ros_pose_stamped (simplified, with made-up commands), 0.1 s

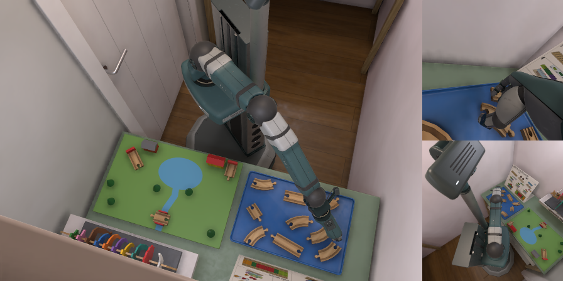R -35 744 830, -17 1 -99, 12 99 -1, 32, tips 16 14 124, 15 80 125, 6 44 74. Base. Camera 366 778 2308, -12 -38 -92, -86 51 -9
pose: {position: {x: -0.0349, y: 0.7444, z: 0.8302}, orientation: {x: -0.063, y: -0.995, z: 0.001, w: 0.083}}
gripper: {position: 0.0323}
thumb: {thumb_x: 0.0155, thumb_y: 0.0144, thumb_z: 0.1240}
index: {index_x: 0.0152, index_y: 0.0796, index_z: 0.1253}
middle: {middle_x: 0.0062, middle_y: 0.0437, middle_z: 0.0743}
base: {forward: 0.0000, left: 0.0000, turn_left: 0.000}

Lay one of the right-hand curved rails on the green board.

pose: {position: {x: -0.0102, y: 0.7416, z: 0.8309}, orientation: {x: -0.089, y: -0.992, z: -0.002, w: 0.092}}
gripper: {position: 0.0325}
thumb: {thumb_x: 0.0156, thumb_y: 0.0143, thumb_z: 0.1240}
index: {index_x: 0.0153, index_y: 0.0791, index_z: 0.1253}
middle: {middle_x: 0.0062, middle_y: 0.0438, middle_z: 0.0747}
base: {forward: 0.0002, left: 0.0000, turn_left: 0.000}
